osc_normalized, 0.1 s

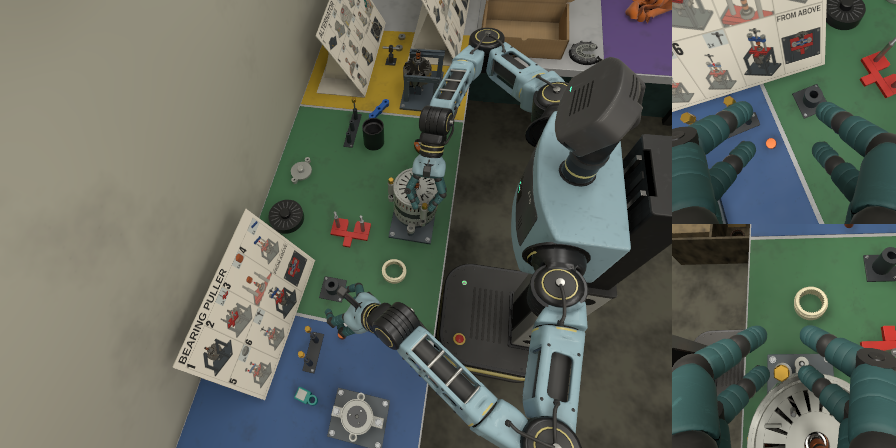R 345 -30 198, 1 62 -79, 100 -3 -1, 24, tips 19 -20 131, 19 20 131, -19 20 131, -19 -20 131. L 494 298 236, 61 -28 -74, -42 -91 0, 47, tips 19 32 131, 19 -32 131, -19 -32 131, -19 32 131. Base. Camera 333 563 1198, 21 -43 -88, -97 -22 -12

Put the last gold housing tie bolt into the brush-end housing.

[0.056, -0.082, 0.055, -0.001, -0.001, -0.050, 0.53, 0.000, 0.000, 0.000, 0.000, 0.000, 0.000, 0.000, 0.000, 0.000, 0.000, 0.000, 0.000, 0.000, 0.000, 0.000, 0.000, 0.000, 0.000, 0.15, 0.000, 0.000, 0.000, 0.000, 0.000, 0.000, 0.000, 0.000, 0.000, 0.000, 0.000, 0.000, 0.000, 0.000, 0.000]
